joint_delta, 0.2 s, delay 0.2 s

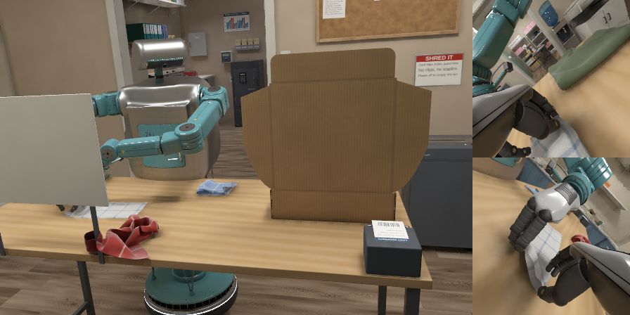R joints 95 43 -104 76 131 -56 -76, 540 -189 31, 0 4 -100, -3 100 4, 31, tips 15 24 124, 21 70 125, 4 70 125. L joints 82 3 -90 82 78 -41 -7, 446 -175 39, 1 -15 -99, -10 98 -15, 0, tips 15 -42 123, 21 -57 125, 4 -56 125. Torso joints 255. Base. Camera 1636 756 536, -93 -27 -27, -26 96 -7

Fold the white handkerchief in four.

R502501500500498497501509t500495500i500504500m500504500 L502499502502500498503500t500495498i500506498m500502499 B500500500
